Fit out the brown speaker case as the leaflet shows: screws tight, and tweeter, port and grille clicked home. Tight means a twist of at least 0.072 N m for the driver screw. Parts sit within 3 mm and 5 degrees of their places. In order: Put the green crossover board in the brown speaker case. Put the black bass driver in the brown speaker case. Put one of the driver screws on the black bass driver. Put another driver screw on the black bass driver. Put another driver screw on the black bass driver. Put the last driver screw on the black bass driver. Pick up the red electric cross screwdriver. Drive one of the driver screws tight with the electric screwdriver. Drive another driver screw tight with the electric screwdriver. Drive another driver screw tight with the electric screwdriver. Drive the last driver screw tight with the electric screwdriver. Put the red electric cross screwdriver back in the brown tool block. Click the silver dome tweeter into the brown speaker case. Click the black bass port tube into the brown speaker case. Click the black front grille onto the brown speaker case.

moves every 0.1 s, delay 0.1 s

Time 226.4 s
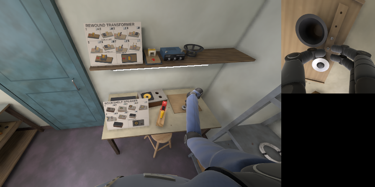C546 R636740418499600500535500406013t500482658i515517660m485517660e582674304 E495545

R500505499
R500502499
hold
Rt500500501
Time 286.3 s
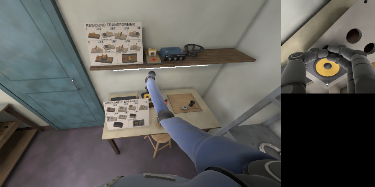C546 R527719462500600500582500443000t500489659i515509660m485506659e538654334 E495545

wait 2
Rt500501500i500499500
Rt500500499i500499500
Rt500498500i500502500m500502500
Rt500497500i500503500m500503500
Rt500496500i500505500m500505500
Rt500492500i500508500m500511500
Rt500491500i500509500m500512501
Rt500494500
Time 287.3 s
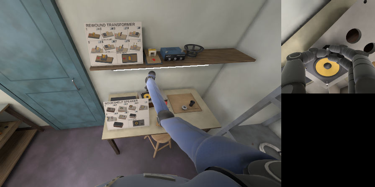C546 R527719462500600500582500443006t500484659i515514660m485511659e538654334 E495545

hold
hold
hold
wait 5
R500496499
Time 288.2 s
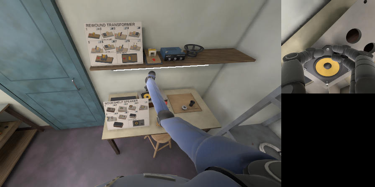C546 R527719462500600500582500443020t500478659i515520660m485520660e538654334 E495545

R500492499
R499487499
R499483499
R500485498
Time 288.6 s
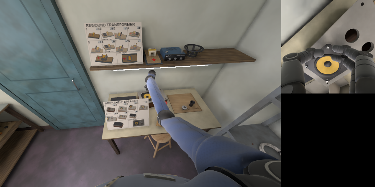C546 R526716462500600500582500443020t500478659i515521660m485520660e539654335 E495545

R500492499
hold
hold
hold
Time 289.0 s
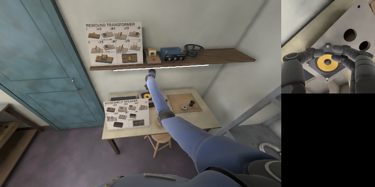C546 R527713463500600500582500443020t500478659i515521660m485520660e540653335 E495545

hold
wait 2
R500487499503498500500
R501476500506496499500
R504474505510493498500
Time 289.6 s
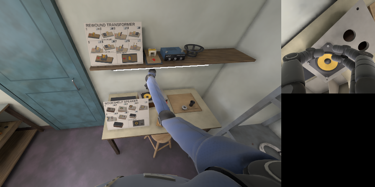C546 R527710463501600503584501445020t500478659i515521660m485520660e540654334 E495545

R508477511513491497500
R511484514514490497500
R514491515514490496500e506513486
R518495514515490496500
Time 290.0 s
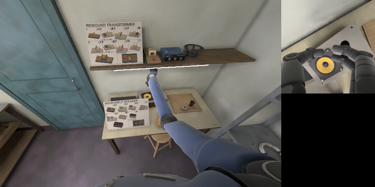C546 R531702469503598522590507458020t500478659i515521660m485520660e544659330 E495545

R521498510515490496500
R522498505515491496500
R523496502516491496500
R522492502516491495500
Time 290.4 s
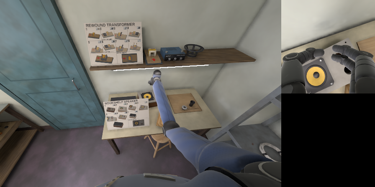C546 R541701474504590542596508473020t500478659i515521660m485520660e547667321 E495545

R520488502516491495500
R517483505516491495500
R514480507515491495500
R513477509515492495500
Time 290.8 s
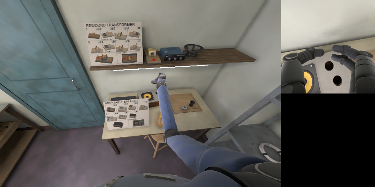C545 R549695477503578562599506489020t500478659i515521660m485520660e549674310 E495545

R512478510515493496500e503506490
R509486508511495497500e504503494
R506493506507497498500
R501497503504498499500
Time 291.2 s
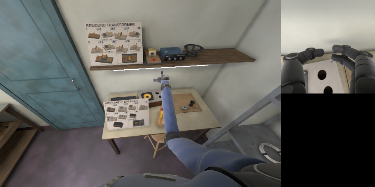C545 R554688481500566575600501498020t500478659i515521660m485520660e550677306 E495545

R500499500
hold
hold
B499500500
B493503500
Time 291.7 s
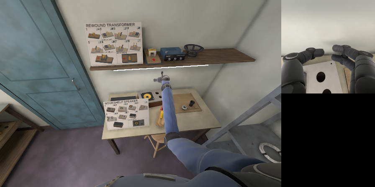C546 R554688482500565576600501500020t500478659i515521660m485520660e550677305 E495545

B481509500
B468515500
B457519500
B450522499
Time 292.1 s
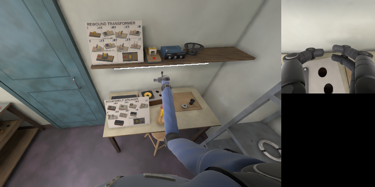C546 R553689480500565576600501500020t500478659i515521660m485520660e548677302 E495545

B447524499
B448524500
B454521500
B463517499
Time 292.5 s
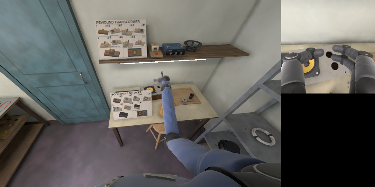C545 R554687482500564577600501500020t500478659i515521660m485520660e550677306 E495545

B475511499
B488505500
hold
hold
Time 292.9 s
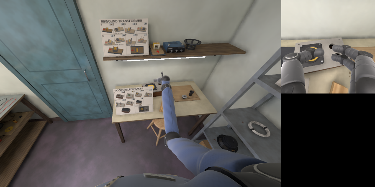C545 R555688484500564577600501500020t500478659i515521660m485520660e550677308 E495545

hold
hold
R498495496 E499500
E485499
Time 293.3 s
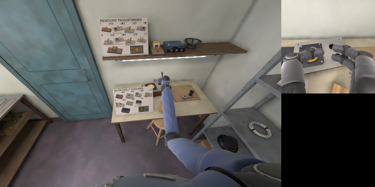C546 R554688482500565576600501500020t500478659i515521660m485520660e549677305 E495545

E463498
E444497
E445497
E463498
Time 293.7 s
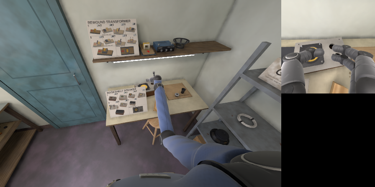C545 R523688487491565576599501512020t500478659i515521660m485520660e540677312 E488545

hold
hold
hold
hold
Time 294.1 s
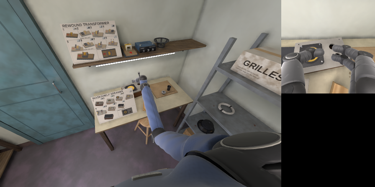C545 R490688489481565574597501524020t500478659i515521660m485520660e529677316 E480544

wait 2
Rt500499501i500501501m500501501
Rt500489510i500511509m500511509
Rt500468519i500535519m500535519
Rt500446519i500556518m500556518
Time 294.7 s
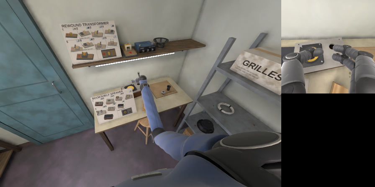C545 R489688489481565574597501524032t500472664i515526666m485526666e528677316 E480544

Rt500443508i500552509m500553509
Rt500462499i500533500
Rt500481496i500519497m500519497
hold
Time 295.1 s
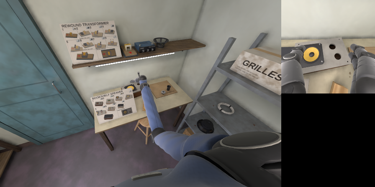C545 R489689489481565574597501524148t500412678i515583680m485583680e528677316 E480544

hold
hold
R501495497t500506500i500494500m500494500
R503492496500501500500t500512500i500488500m500488500
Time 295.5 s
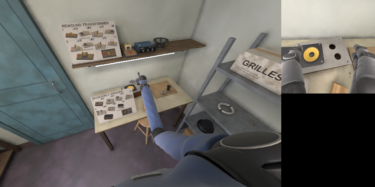C545 R489688489481565574597501524152t500408677i515591678m485591678e528677316 E480544

R505491494500502500500t500512500m500489500
R507491492501502500500t500510499i500490499m500490499
R511492489501503500500t500507499i500490499m500490499
R514494486501504500500t500506500i500489500m500489500
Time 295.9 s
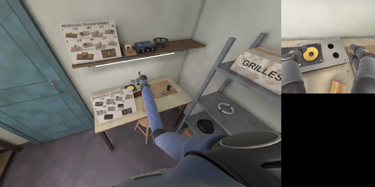C545 R492685486483564575598501522131t500423677i515576678m485576678e530678315 E480544

R516494484501505501500t500506500i500488500m500488500
R518495483501506501500t500506500i500488500m500488500
R518496482502506500500t500507500i500488500m500488500
R518496481502506500500t500508500i500488500m500488500e521508488
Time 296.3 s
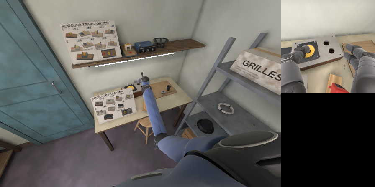C545 R500683480488563577599502514109t500430677i515562678m485562678e534682309 E480544

R518496481502506500500t500508500i500488500m500488500
R518496480502506500500t500509500i500495500m500495500
R516496479502506500500t500509500i500495500m500495500
R514497477502506500500t500510500
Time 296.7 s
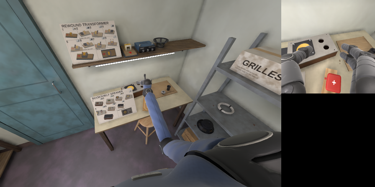C545 R508682472495560580600501505088t500440677i515551678m485551678e543686303 E480544

R511496476503506499500t500503500i500499500m500499500
R508496475503505499500t500507500i500492500m500492500e525503490
R504495475502505499500t500503500i500499500m500499500e523502492
R502496474502505499500t500508500i500495500m500495500e520501493
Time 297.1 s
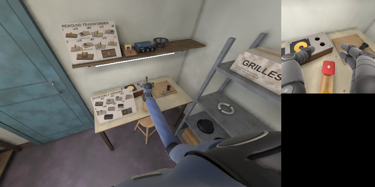C545 R513681461502557582600501497076t500448677i515546678m485546678e552688296 E480544

R499496474502504499500t500502500i500503500m500503500e517501494
R498497475502503499500e514501494
R497497479e509501495
R497499482t500499500
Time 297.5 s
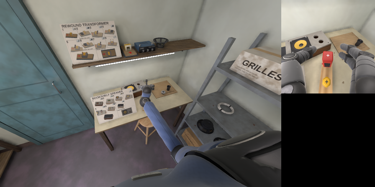C545 R513680451506554584600500492073t500452677i515547678m485547678e560689292 E480544

R498502486500501500500
R497503489
R498503493
R499503496
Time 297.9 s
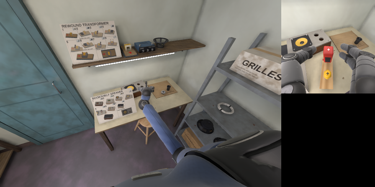C545 R513681446507554584600500492074t500451677i515548678m485548678e562690289 E480544

hold
hold
hold
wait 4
R500508504t500505500i500495500m500495500
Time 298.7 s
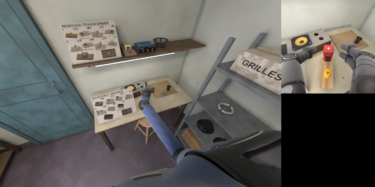C545 R513682445507554584600500492074t500451677i515548678m485548678e562690288 E480544

R502517510500499499500e499501496
R502521511t500505500i500495500m500495500e500501495
R502521509500498500500t500505500i500495500m500495500e498502494
R501519506t500505500i500495500m500495500e497503493
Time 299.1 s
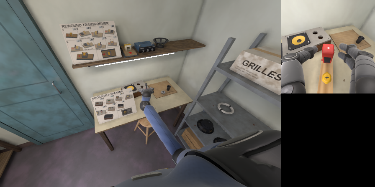C545 R514690450507555584600499493065t500456677i515543678m485543678e562690287 E480544

R500517503t500508499i500494499m500494499e497502494
R499515501t500502500i500497500m500497500e497501495
R499513500i500499500m500499500
R499507500
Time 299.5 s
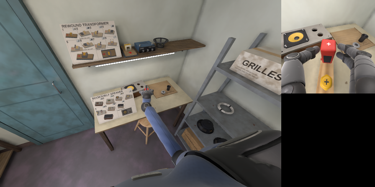C545 R514698452506555584600500494054t500462676i515538678m485538678e561691285 E480544

hold
hold
R500498498
hold
hold
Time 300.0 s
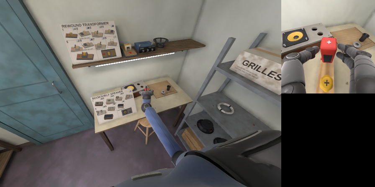C545 R514699452505555584600500494055t500461677i515538678m485538678e560691284 E480544

Rt500505500i500495500m500495500
hold
Rt500505500i500495500m500495500
Rt500505500i500495500m500495500
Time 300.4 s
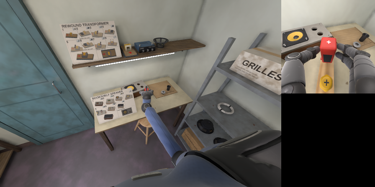C545 R514699452505555584600500494047t500465677i515535678m485534678e560691284 E480544

Rt500505500i500495500m500495500
Rt500505500i500495500m500495500
Rt500501500i500495500m500495500
Rt500507498i500496499m500496499
Rt500520493i500486496m500486496
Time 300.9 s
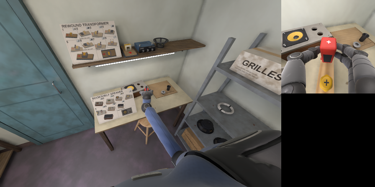C545 R514699452505555584600500494039t500468677i515530678m485530678e560691284 E480544

Rt500533486i500477491m500477491
Rt500535484i500474490m500474490
Ri500473490m500472490
Rt500534485
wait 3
R499488499
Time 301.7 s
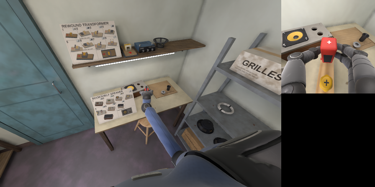C545 R514699452506555584600500494035t500471676i515529678m485529678e560691284 E480544

R499478498
R499472498e502497511
R499471498e503496513
R500470499e502496513
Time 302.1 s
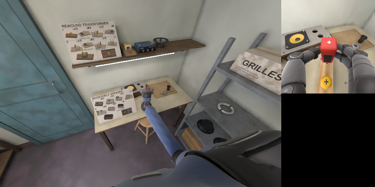C545 R514693452505555584600500494035t500471676i515529678m485529678e561691286 E480544

R499472499e500496513
R496474502e498495516
R491476506500499500500e495494519
R483477515499495500500
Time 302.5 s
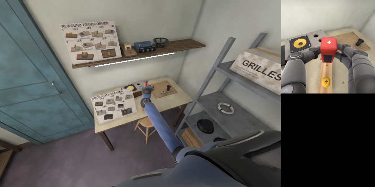C545 R513681452505555584600500494035t500471676i515529678m485529678e561689292 E480544

R475477523499490500500
R468480527499486500500
R465484529500484501500
R465487531501483501500e441493513
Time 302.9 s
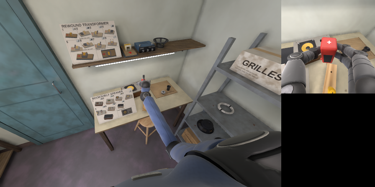C545 R503673462495556582600500507035t500471676i515529678m485529678e550687299 E480544

R467487533502483500500e448487521
R471489532502487500500e461484525
R475493528502491501500e473485524
R482498519
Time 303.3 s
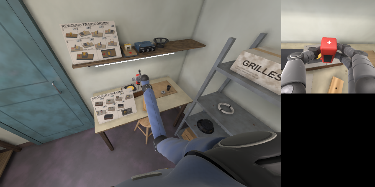C545 R489669477476556580596500529035t500471676i515529678m485529678e531682307 E480544

R490502509
R495502502
hold
hold
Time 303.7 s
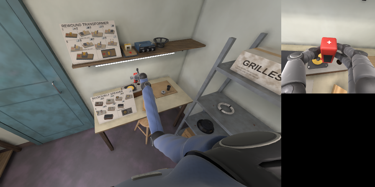C545 R484670483473555579595500532035t500471676i515529678m485529678e527680311 E480544

hold
hold
hold
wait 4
R499501500
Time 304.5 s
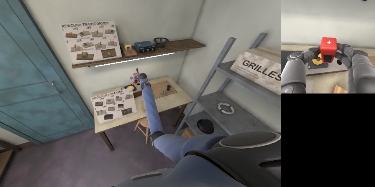C545 R484670483473554579595500532035t500471676i515529678m485529678e527680311 E480544

R499504501
R499505501
R499505499
R499505498
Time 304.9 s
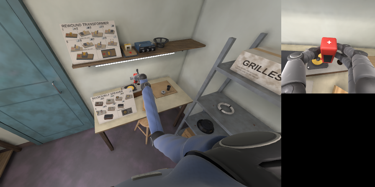C545 R483673484473554579595500532035t500471676i515529678m485529678e527680311 E480544

R500504498
R500505498
R499507498
R499508499
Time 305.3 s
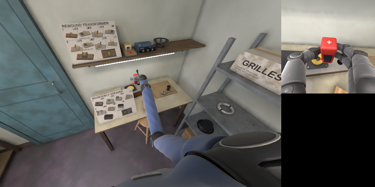C545 R483674484473554580595500532035t500471676i515529678m485529678e527680311 E480544

hold
hold
hold
hold
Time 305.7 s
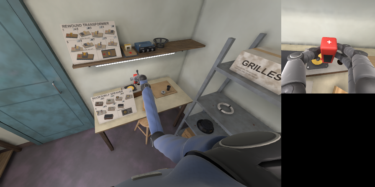C545 R483674485473554580595500532035t500471676i515529678m485529678e527680312 E480544

hold
R499508498
hold
hold
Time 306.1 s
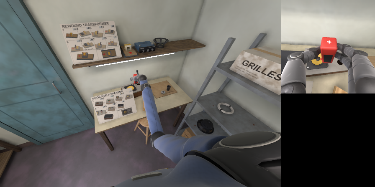C545 R483674485473554580595500532035t500471676i515529678m485529678e527680312 E480544

R500508499
hold
hold
R499508498
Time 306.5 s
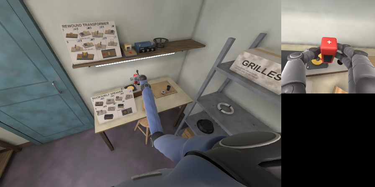C545 R483674485473554580595500532035t500471676i515529678m485529678e527680312 E480544

hold
hold
hold
R499508499
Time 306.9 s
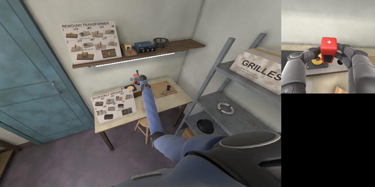C545 R483675485473554580595500532035t500471676i515529678m485529678e527680312 E480544

hold
hold
R500508498
hold
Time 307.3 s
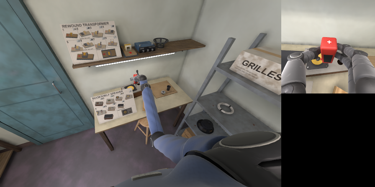C545 R483675485473554580595500532035t500471676i515529678m485529678e527680312 E480544

hold
R499508499
hold
hold
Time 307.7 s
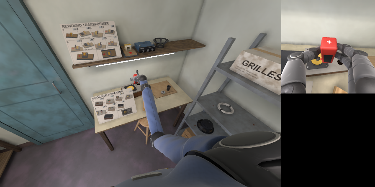C545 R483675485473554580595500532035t500471676i515529678m485529678e527680312 E480544

hold
hold
hold
hold
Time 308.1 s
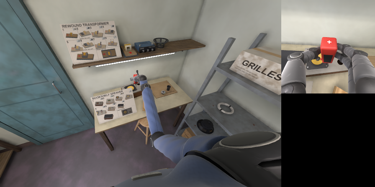C545 R483675485473554580595500532035t500471675i515529678m485529678e527680312 E480544

hold
hold
hold
hold
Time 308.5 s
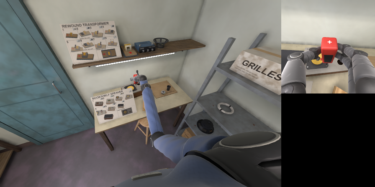C545 R483675485472554580594500533035t500472675i515530678m485530678e527680311 E480544

hold
hold
R500506498499501500500
hold
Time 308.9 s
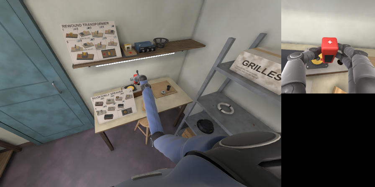C545 R483675484472554579594499534035t500473675i515530678m485531678e527680311 E480544

hold
Rt500531487i500471489m500469488
hold
hold
R500506499499497501500
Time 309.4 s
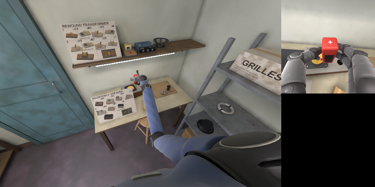C545 R483675484471554579594499535035t500473674i515530678m485531679e527680311 E480544

R500505499499493500500
R500500499499496500500
R500494499
R499487499e499496506
